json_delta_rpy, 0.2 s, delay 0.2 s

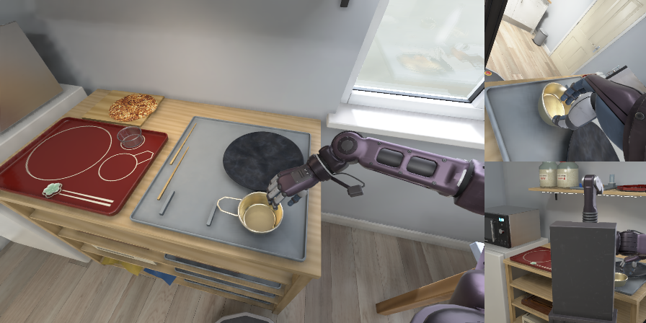R 384 -165 907, 1 19 -98, -11 98 19, 30, tips 13 18 105, 17 61 105, 4 61 105, -10 61 102, -23 63 92. Base. Head -10 48. Camera 128 -17 1381, 65 -11 -75, -17 -98 0

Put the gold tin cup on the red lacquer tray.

{"arm": {"position": {"x": -1.1, "y": 2.3, "z": -18.3}, "grip": 0.38}}
